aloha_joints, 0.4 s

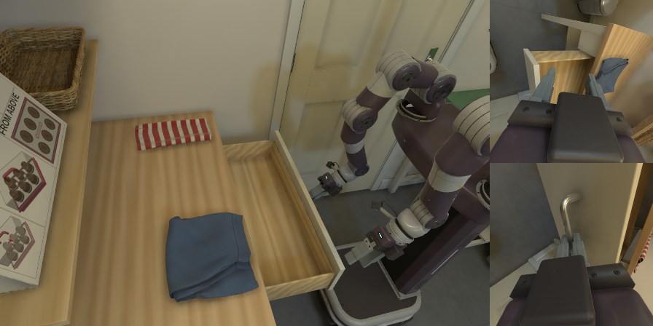R joints -2 70 71 65 2 -73 -90, 353 -187 739, 72 -1 -70, 70 0 72, 10. L joints 0 35 30 128 1 -47 89, 414 190 955, 57 1 -82, 82 0 57, 59. Torso joints 820. Base. Camera 875 518 1755, -22 -66 -72, -97 24 7
[-0.004, 0.607, 0.516, 2.232, 0.014, -0.822, 1.559, 0.63, -0.030, 1.220, 1.246, 1.141, 0.034, -1.268, -1.564, 0.10, 0.820, 0.000, 0.000, 0.000]

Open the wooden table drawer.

[-0.005, 0.606, 0.515, 2.233, 0.015, -0.822, 1.559, 0.63, -0.027, 1.224, 1.263, 1.152, 0.029, -1.281, -1.561, 0.08, 0.819, 0.000, 0.000, 0.000]
